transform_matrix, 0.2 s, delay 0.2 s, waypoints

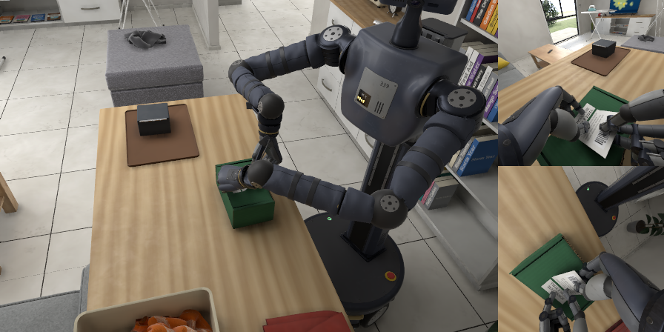R 468 -111 119, 72 9 -69, -70 12 -71, 0, tips 15 42 124, 24 53 125, 7 52 126, -10 43 56, -22 42 51. L 524 -121 99, -39 -32 -87, -63 78 -1, 6, tips 16 -32 124, 16 -62 125, 6 -44 75, -10 -40 66, -22 -39 59. Base. Camera 985 595 927, -43 -61 -67, -83 56 3
right matrix: -0.024 -0.695 0.718 0.468 -0.988 0.124 0.087 -0.111 -0.150 -0.708 -0.690 0.119; gripper: 0.000; thumb: 0.015 0.042 0.124; index: 0.024 0.053 0.125; middle: 0.007 0.052 0.126; ring: -0.010 0.043 0.056; little: -0.022 0.042 0.051
left matrix: -0.673 -0.631 -0.385 0.524 -0.544 0.776 -0.320 -0.121 0.501 -0.006 -0.866 0.099; gripper: 0.006; thumb: 0.016 -0.032 0.124; index: 0.016 -0.062 0.125; middle: 0.006 -0.044 0.075; ring: -0.010 -0.040 0.066; little: -0.022 -0.039 0.059
base: 0.000 0.000 0.000

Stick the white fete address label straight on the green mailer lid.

right matrix: -0.024 -0.696 0.718 0.470 -0.989 0.124 0.087 -0.112 -0.149 -0.708 -0.691 0.117; thumb: 0.015 0.058 0.118; index: 0.021 0.044 0.122; middle: 0.006 0.045 0.122; little: -0.021 0.041 0.052
left matrix: -0.678 -0.626 -0.385 0.512 -0.541 0.779 -0.315 -0.117 0.498 -0.005 -0.867 0.096; gripper: 0.010; thumb: 0.015 -0.029 0.125; index: 0.015 -0.063 0.125; little: -0.022 -0.040 0.059
